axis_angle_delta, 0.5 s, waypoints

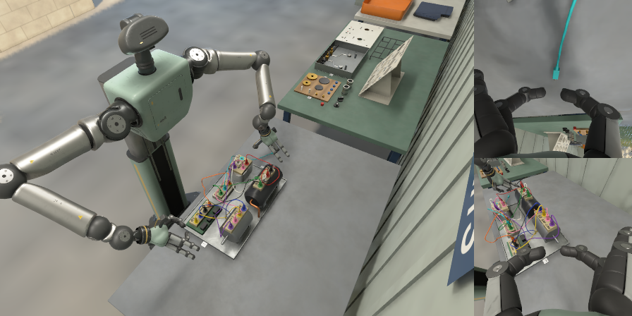R 429 -314 250, 44 74 -50, 87 -50 3, 21, tips 0 -20 129, 23 101 131, 0 18 130, -23 101 131. L 418 385 46, 20 32 -93, -89 45 -4, 21, tips 0 20 129, 23 -103 129, 0 -18 131, -23 -103 129. Base. Camera 905 -640 1247, -38 54 -75, 84 55 -4

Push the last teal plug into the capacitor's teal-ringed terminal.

right position: 0.4 -0.7 0.3; rotation: -0.84 -0.36 -0.40 0.1; gripper: 2.1; thumb: 0.0 0.0 0.0; index: 0.0 0.2 -0.2; middle: 0.0 0.1 0.0; ring: 0.0 0.2 -0.2
left position: -0.1 0.1 0.0; rotation: 0.07 -0.31 0.95 0.1; gripper: 2.1; thumb: 0.0 0.0 0.0; index: 0.0 0.0 0.0; middle: 0.0 -0.1 0.0; ring: 0.0 0.0 0.0
base: 0.0 0.0 0.0
